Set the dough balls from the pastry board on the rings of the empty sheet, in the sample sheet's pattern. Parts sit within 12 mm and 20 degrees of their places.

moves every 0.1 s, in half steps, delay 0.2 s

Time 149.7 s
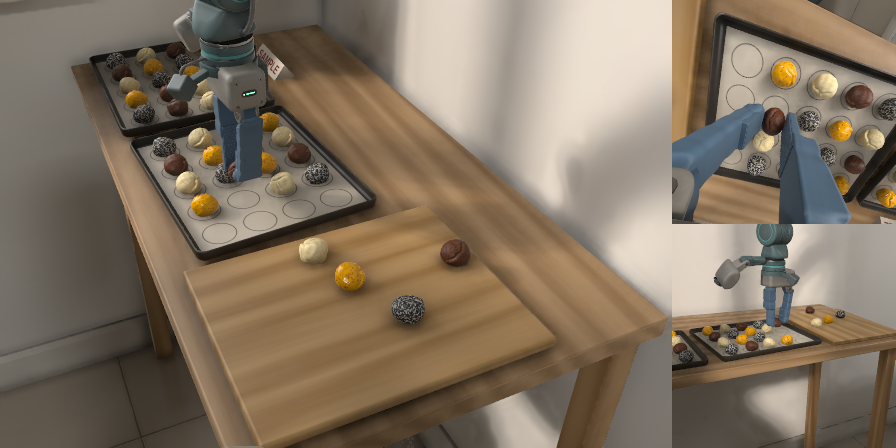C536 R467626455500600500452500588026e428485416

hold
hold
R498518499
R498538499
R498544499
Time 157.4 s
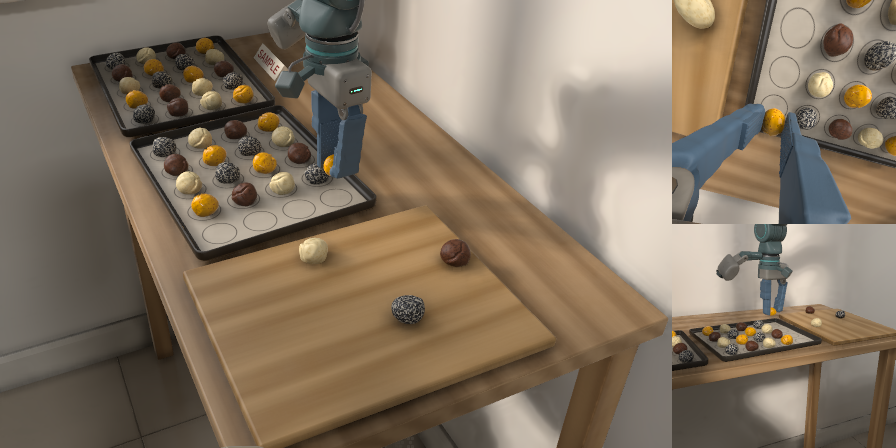C536 R498626456500600500452500588026e440500411

hold
hold
R498498495
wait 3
R497520497500502500500
R498540495
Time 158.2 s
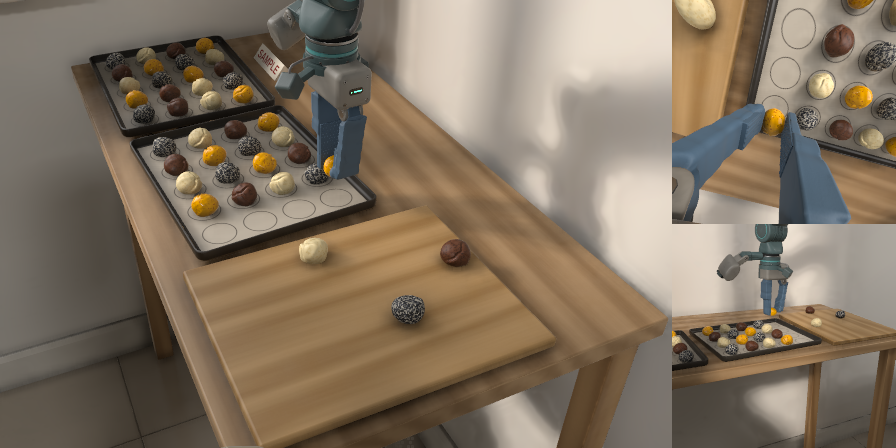C536 R498626456500600500452500588026e440500411

R496546494
R499530497
R498516499
R498508499500500500512
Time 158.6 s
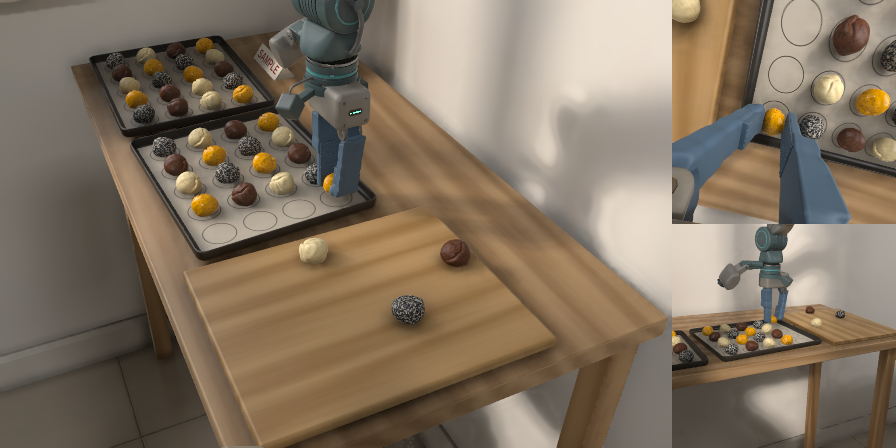C536 R498633456500600500453500588026e441505411

hold
hold
hold
hold
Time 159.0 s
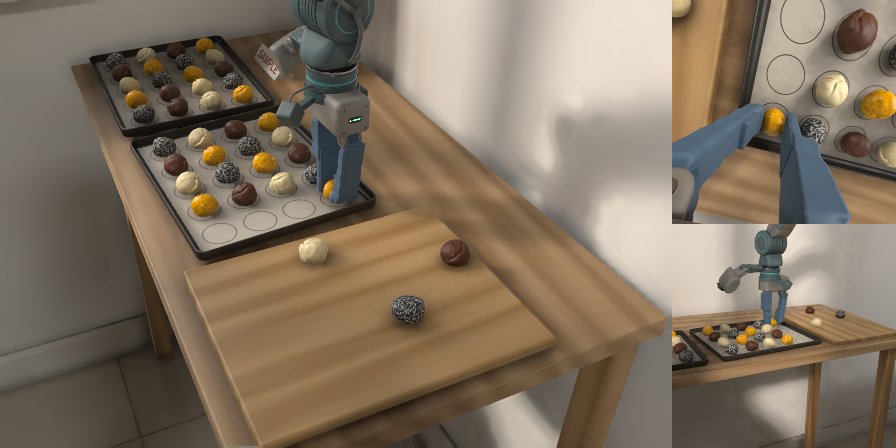C536 R498635456500600500453500588033e442507412

hold
R498470499
R501442498
R515420480
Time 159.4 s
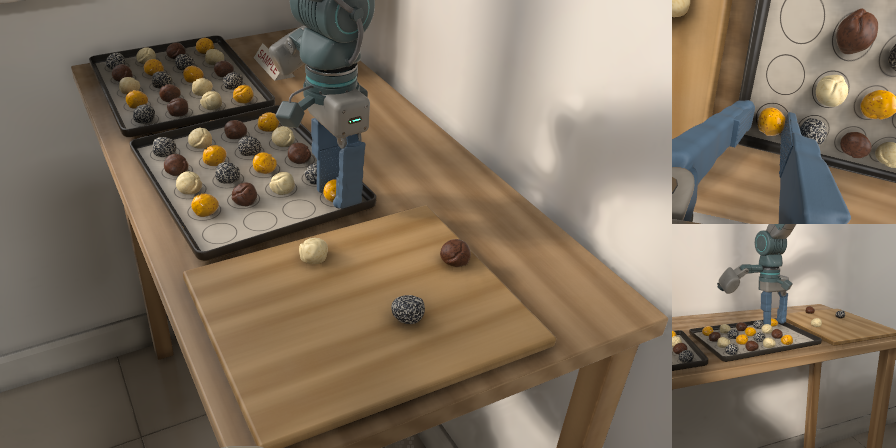C536 R498635456500600500453500588038e442507412

R533424455500500500505
R555442430
R565466415
R572486409
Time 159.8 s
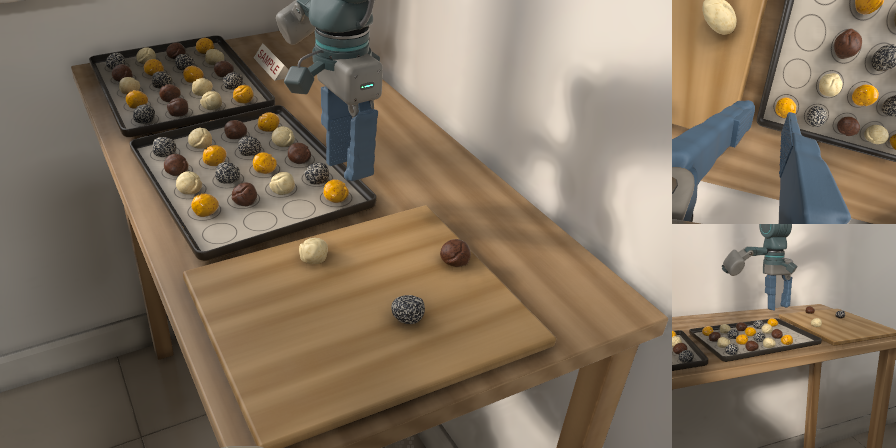C536 R503621451500600500453500588039e441498408

R572494409
R572500409
R572504411
R560514424500498500500
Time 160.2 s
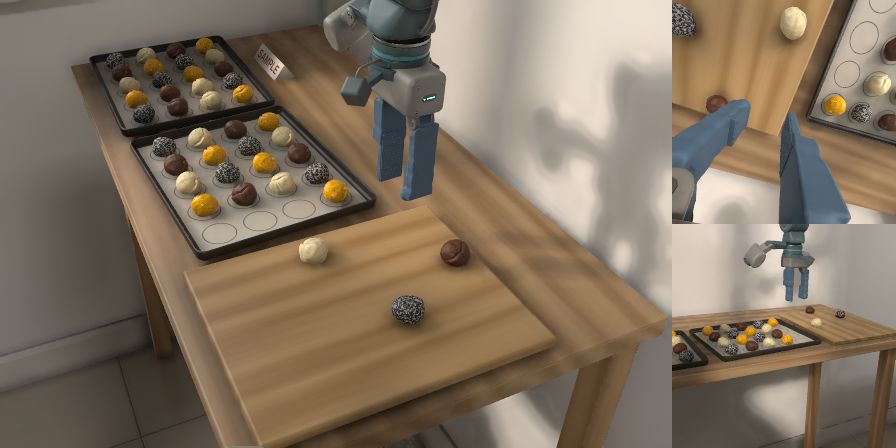C536 R519618434500600500453500588043e448499398

R545520441
R526520466
R511514485
hold
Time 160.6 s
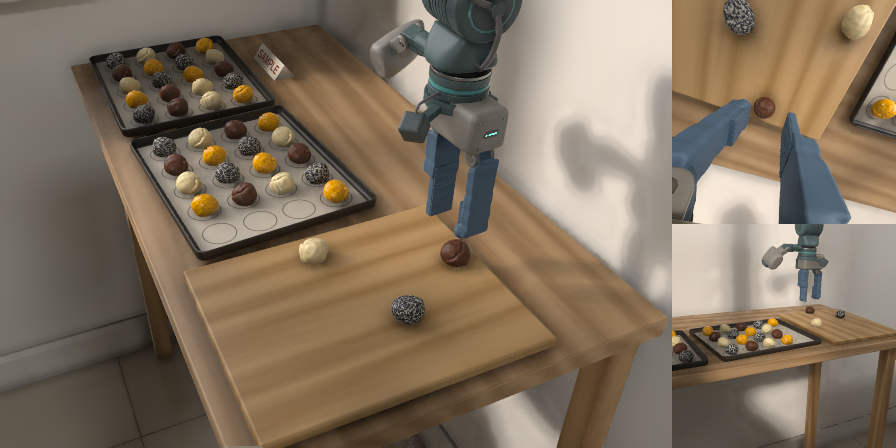C536 R531622421499600500452499588043e455508390

R497500501
hold
hold
hold
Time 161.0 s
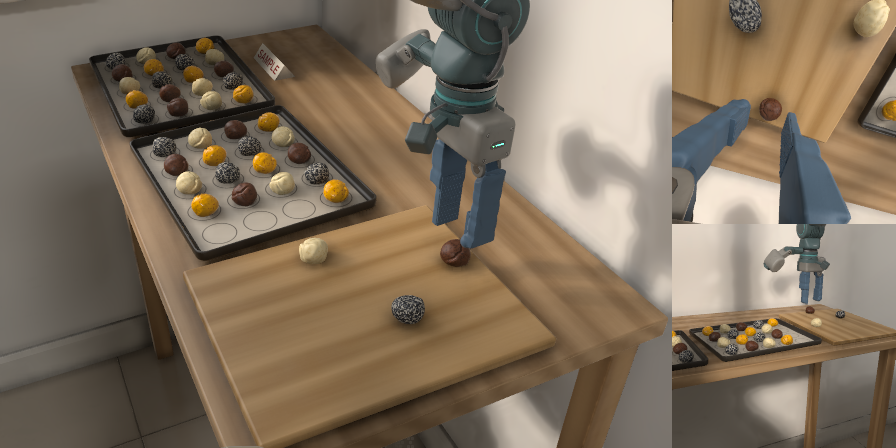C536 R532623420499600500452500588043e456511389

hold
hold
R496496500
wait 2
R497498501
hold
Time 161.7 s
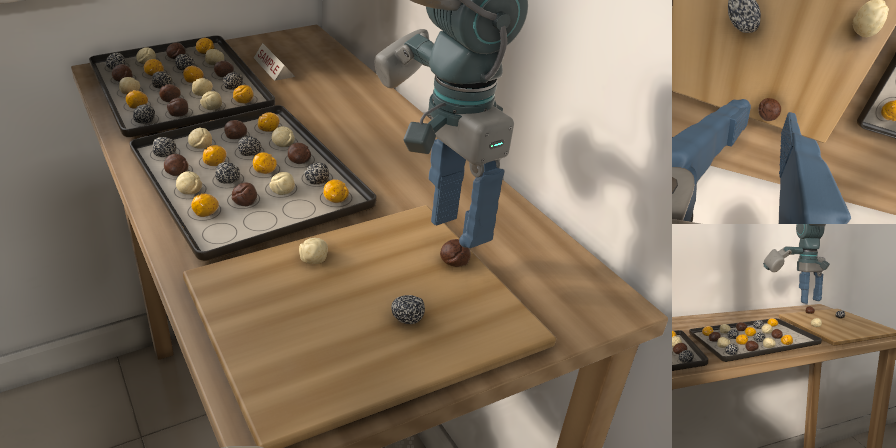C536 R532623421500600500452500588043e456511389

R498502499
R497518497
R496538494
R496542494
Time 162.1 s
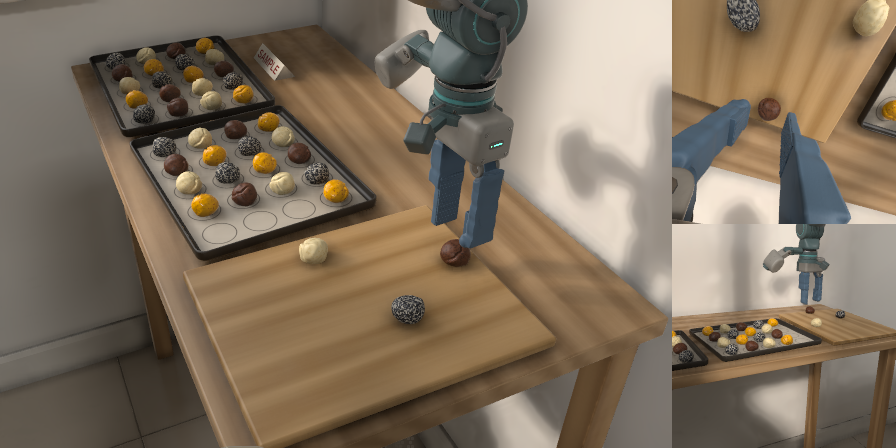C536 R532624421500600500452500588043e456511389

R497532497
R499516497
R500508496501500498480
hold
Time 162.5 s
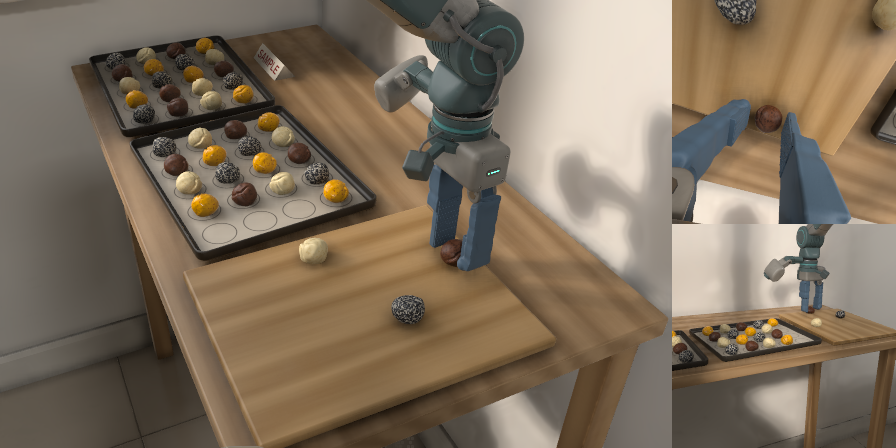C536 R532632420499600500452500588043e457517389

R499498497
hold
R496498498
hold
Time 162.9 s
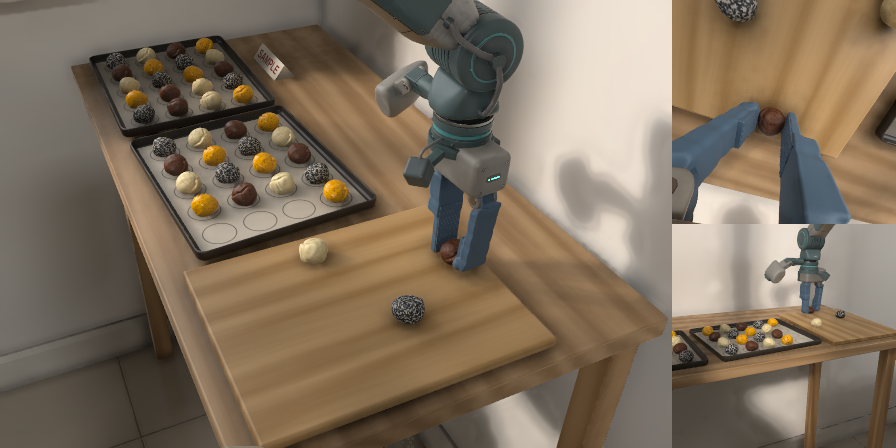C536 R533632419500600501452500588031e457518389

hold
hold
hold
hold
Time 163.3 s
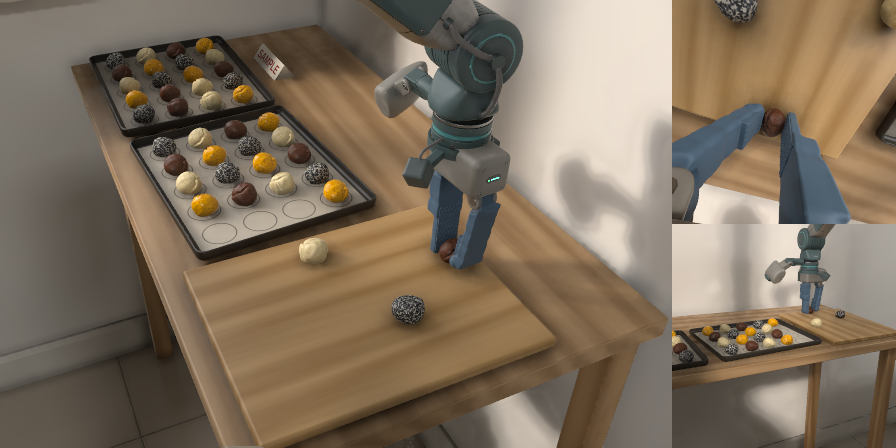C536 R532633419500600500452500588026e457518389

R498470499
R493442501
R469426515
R437436529
R409454543
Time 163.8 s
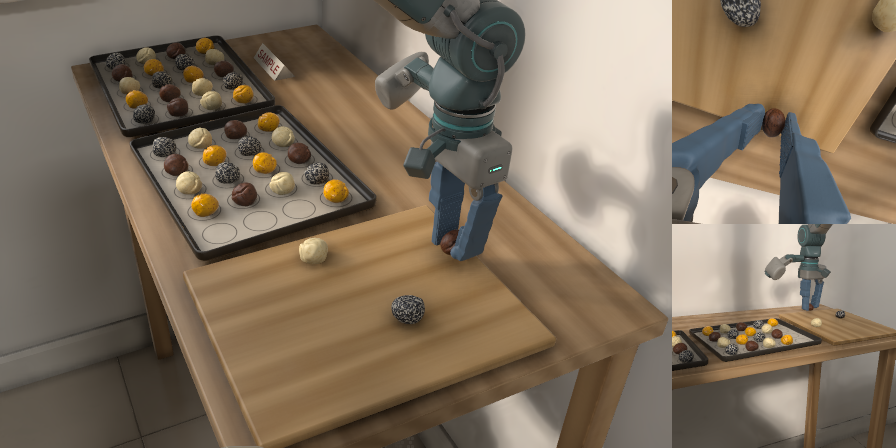C536 R532628419500600501452500588026e457513388

R396472548
R390488552499502502500
R390494552
R388498551
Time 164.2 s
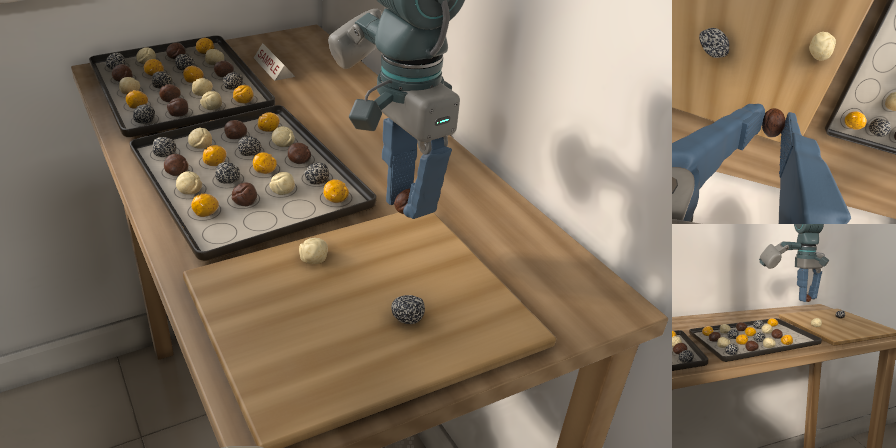C536 R516618426501600501452500588026e449494393

R388500551
R390506552
R393514549
R411526540
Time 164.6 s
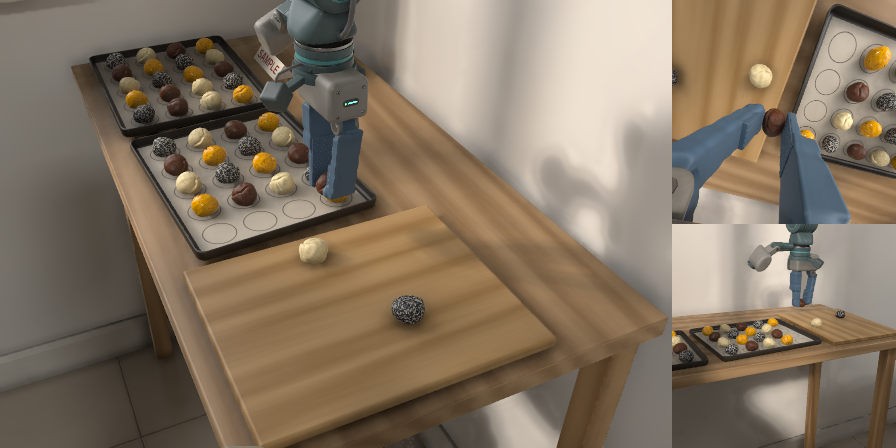C536 R493618435501600500452500588026e439483400

R435534528
R466530513
R486520503
R496506498500500500500
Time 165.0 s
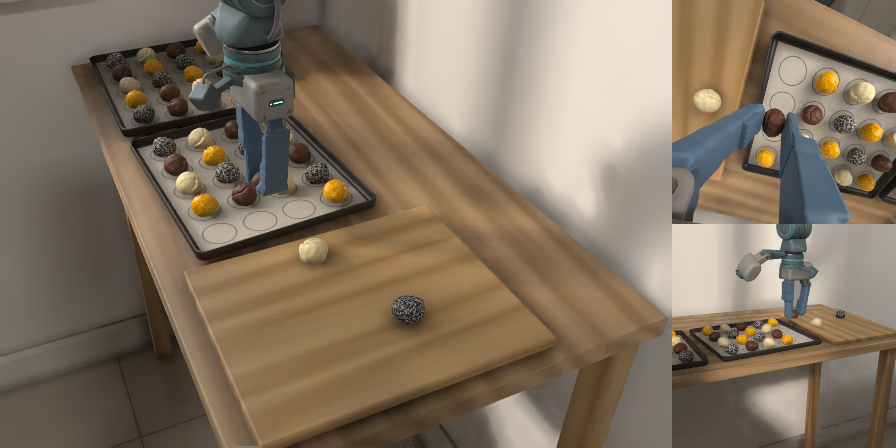C536 R475623442500600500452500588026e433481407

hold
hold
hold
hold
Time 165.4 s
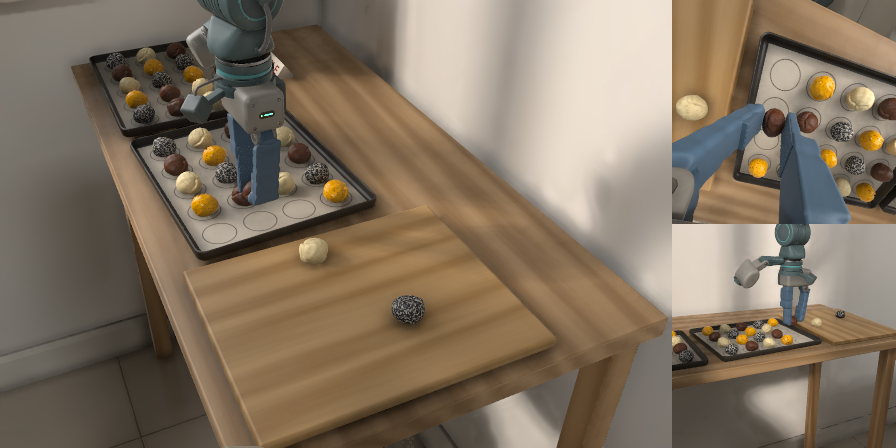C536 R473626443500600500452500588026e433483409

hold
R502498496
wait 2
R499496497
hold
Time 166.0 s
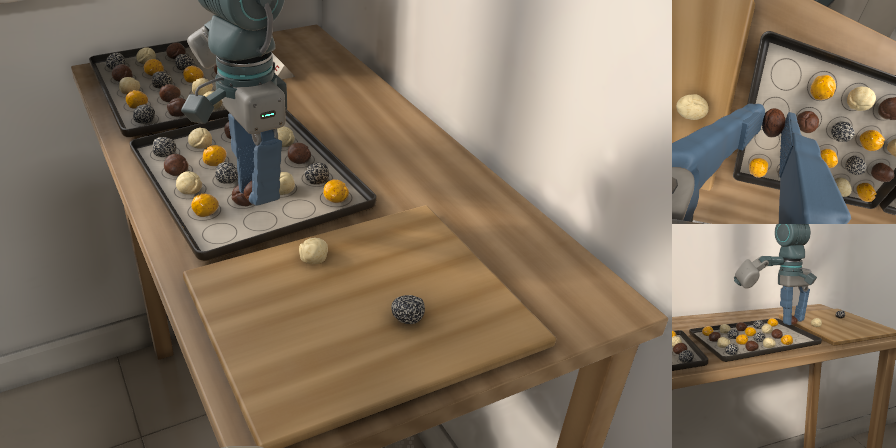C536 R473626442500600500452500588026e433483409

hold
R497518501
R497538503
R497544503
R498530499
R499514497
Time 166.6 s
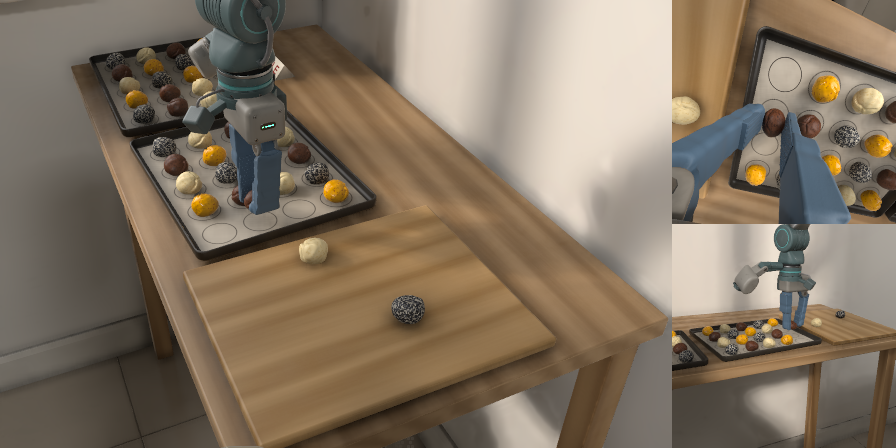C536 R473632443500600500452500588026e434486410

R499508497501498498512
hold
R498498499500500500500
hold
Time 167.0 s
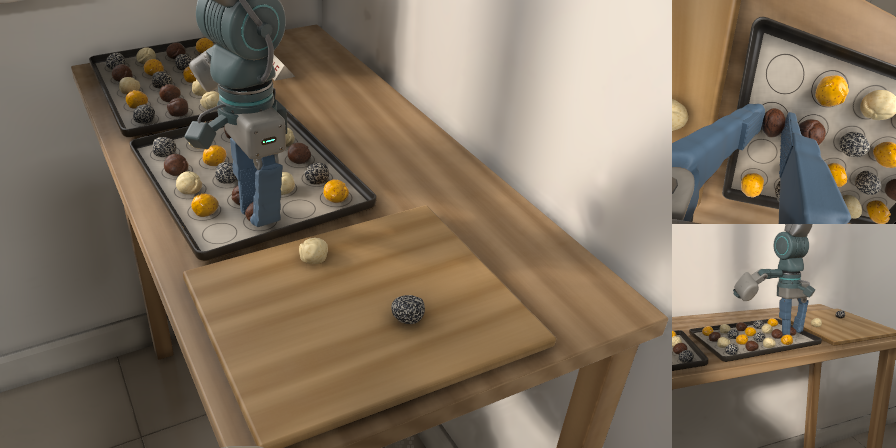C536 R473635443500600500452500588028e435489411

hold
hold
R499498497
hold
R499482497
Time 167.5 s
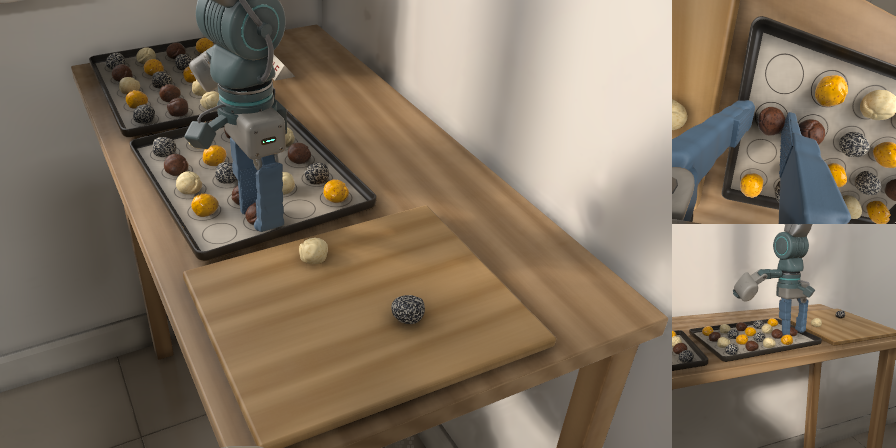C536 R473635443500600500452500588038e435490411

R497456501
R502432495
R511424481
R525434458500500500505
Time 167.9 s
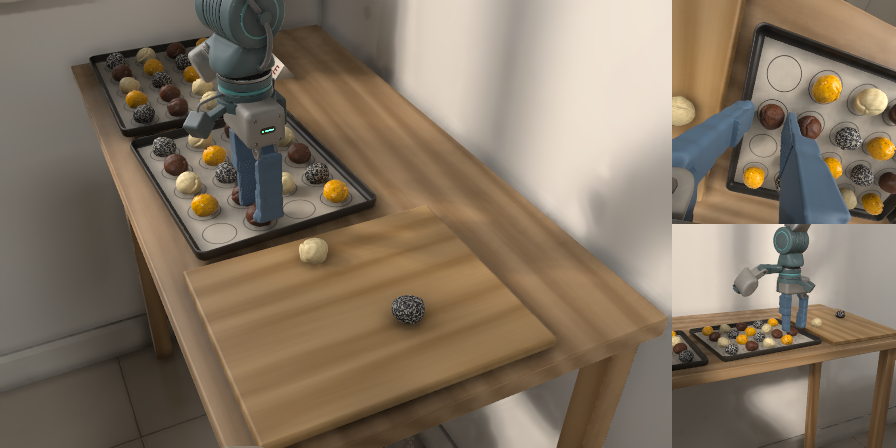C536 R473630443500600500452500588038e434487410

R539452441
R547476427
R552492422
R545508428
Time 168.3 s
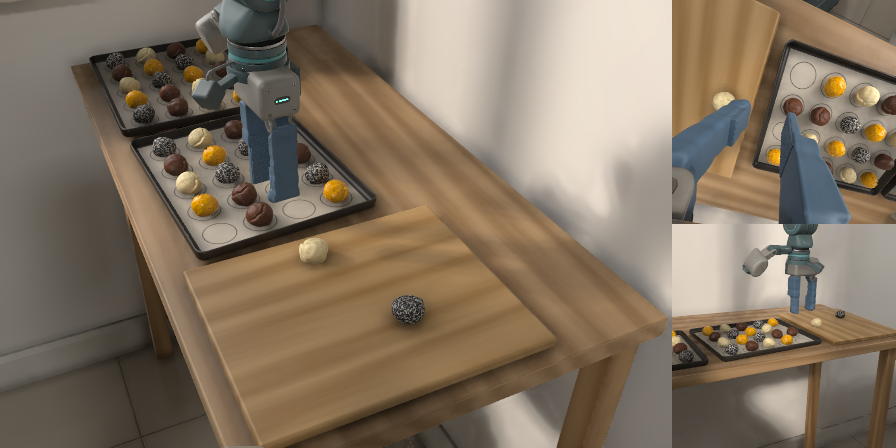C536 R479619435501600500452500588043e433478403

R536520444500500500500
R522524464
R510518482
R502508495
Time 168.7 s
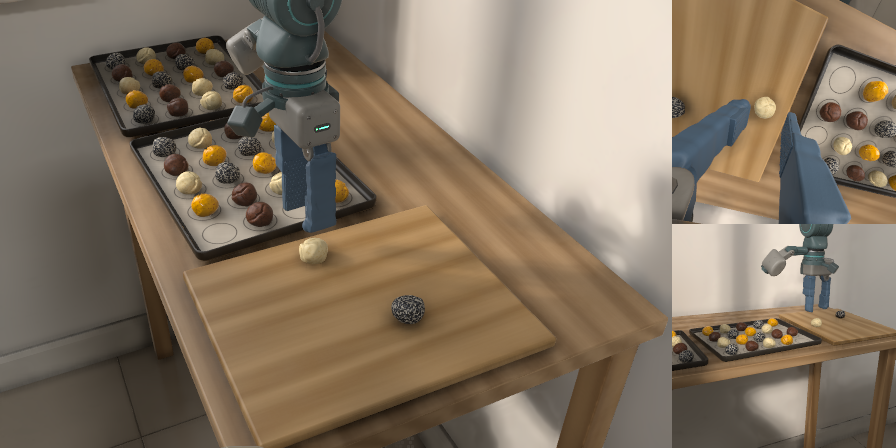C536 R489621423500600500452500588043e440479395

hold
R498498499
hold
R498498499
hold
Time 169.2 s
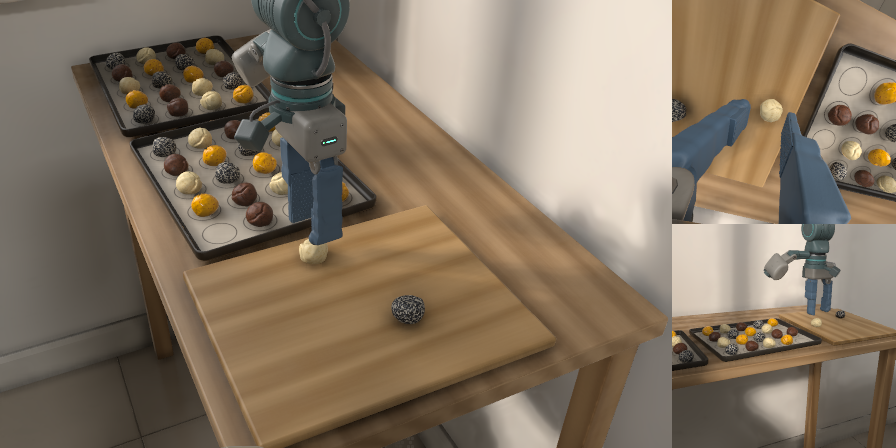C536 R490623422500600500452500588043e442481395

hold
hold
R497498501
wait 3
R498520499
R500540500
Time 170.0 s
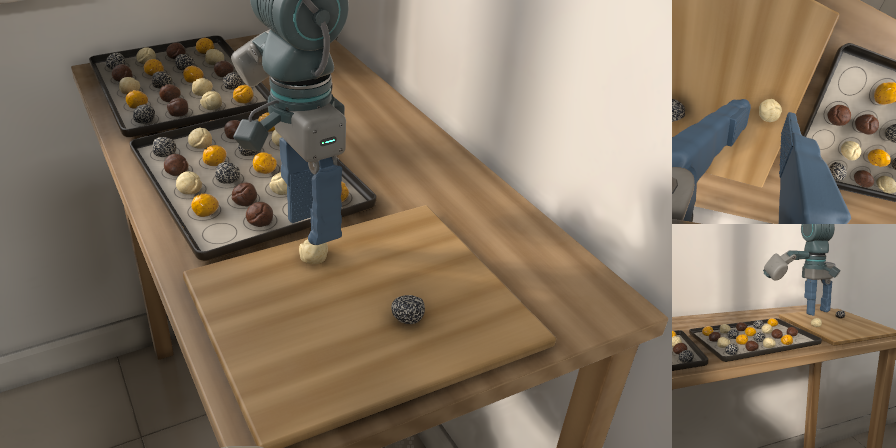C536 R490623422500600500452500588043e442482395

R498546499
R499532497
R500516496
R500508496500500500480
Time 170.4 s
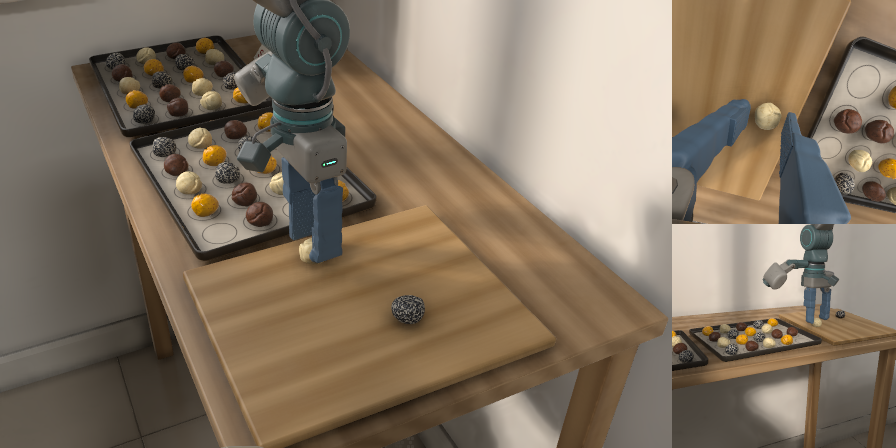C536 R490631422500600500452500588043e444488396

R500502496
hold
hold
R499496497
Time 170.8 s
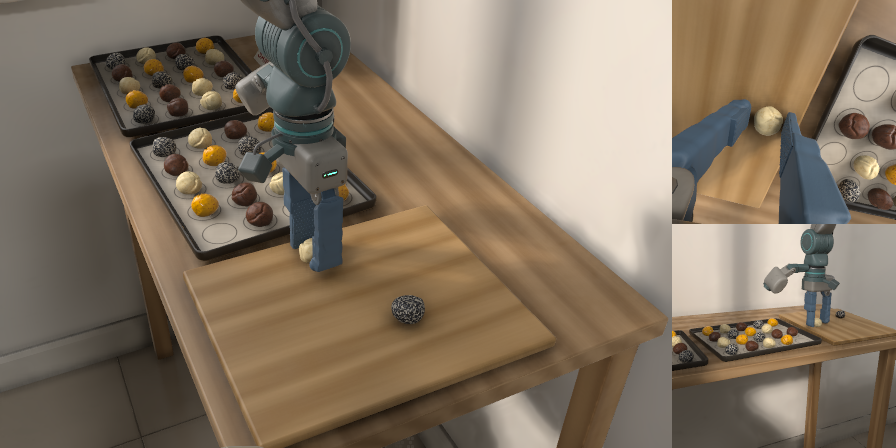C536 R490633422500600500452500588035e445489396

hold
hold
hold
hold
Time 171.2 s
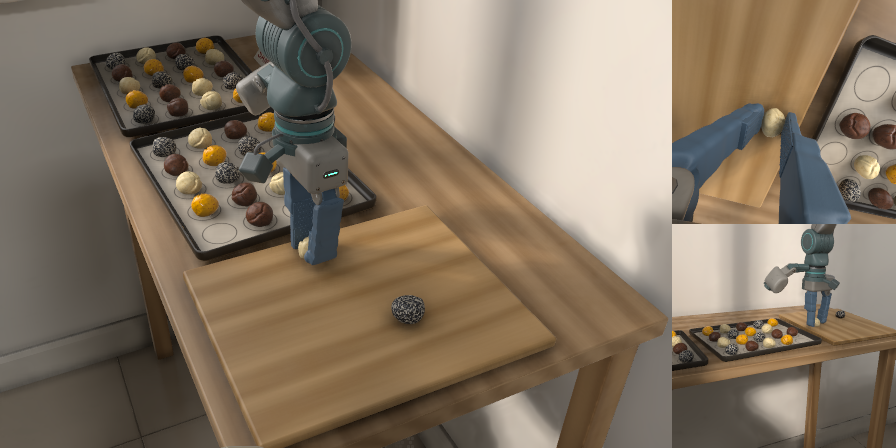C536 R491633421500600500452500588026e445489396

hold
R498470499
R498444504
R497428521
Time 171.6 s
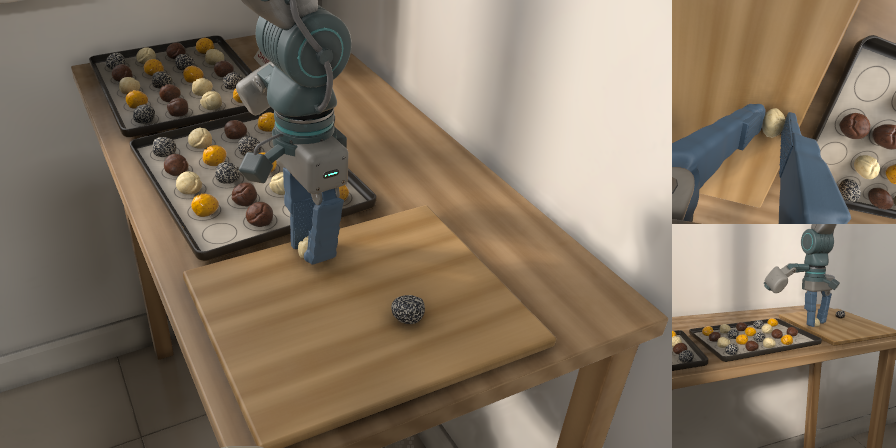C536 R491632421500600500452500588025e445489396

R492438542
R491456570
R491478586
R490498594
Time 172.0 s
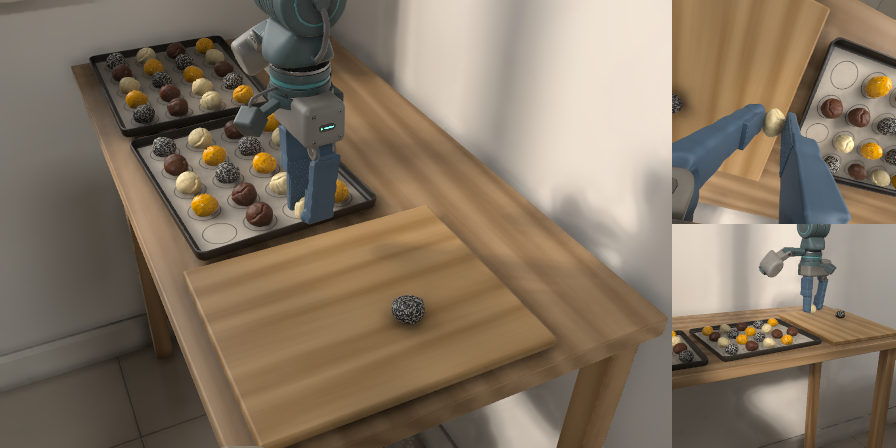C536 R489620427500600500452500588025e440481396

R489510589
R488524571
R493532547
R495530522
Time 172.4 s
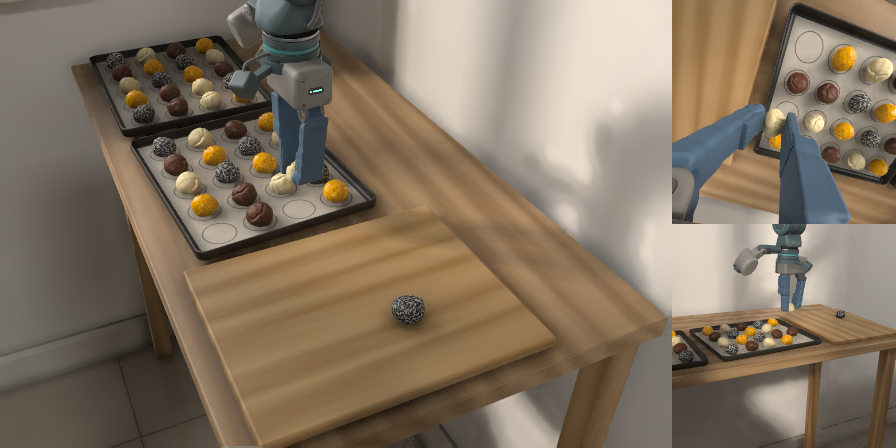C536 R486620445500600499452501588025e436484406

R499516506
hold
R499498497
hold
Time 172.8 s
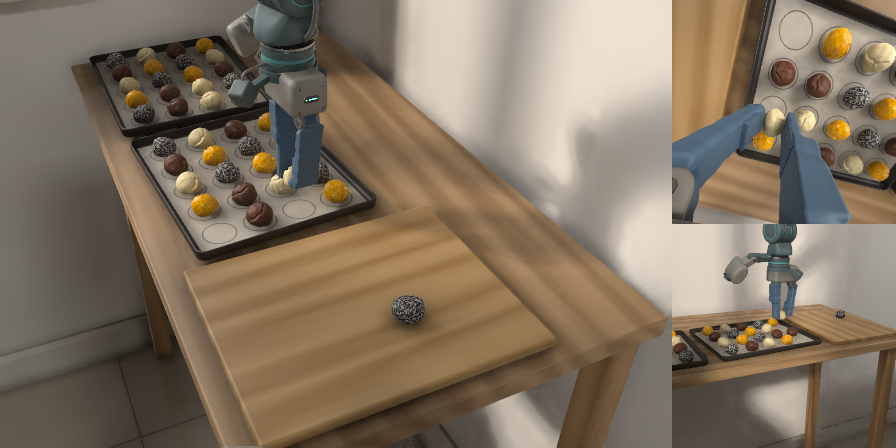C536 R485626450500600500452500588025e436490410

hold
hold
hold
R500496496
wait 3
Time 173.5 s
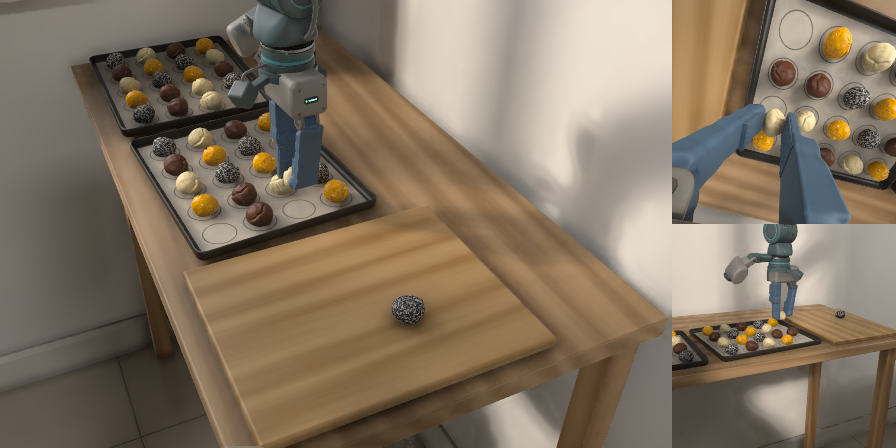C536 R485626450500600500452500588025e436490410

R500520496
R501542494
R499548493
R499532497
